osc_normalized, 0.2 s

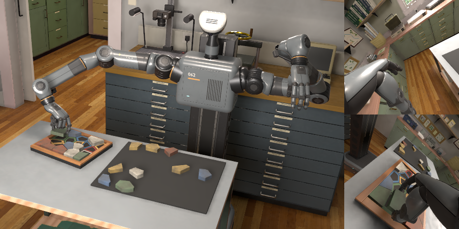R 426 -608 61, 4 -6 -100, 13 99 -6, 36, tips 17 10 123, 27 80 125, 6 45 63, -14 43 56. L 370 401 384, 0 0 -100, -96 -29 0, 96, tips 17 13 122, 29 -106 123, 6 -107 125, -18 -107 121. Base. Camera 1947 373 990, -87 -25 -42, -30 95 6

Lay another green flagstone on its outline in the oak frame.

[-0.001, 0.004, -0.032, 0.000, 0.000, 0.000, 0.57, 0.000, 0.000, 0.000, 0.000, 0.000, 0.000, 0.000, 0.000, 0.000, 0.000, 0.000, 0.000, 0.000, 0.000, 0.000, 0.000, 0.000, 0.000, -1.00, 0.000, 0.000, 0.000, 0.000, 0.000, 0.000, 0.000, 0.000, 0.000, 0.000, 0.000, 0.000, 0.000, 0.000, 0.000]
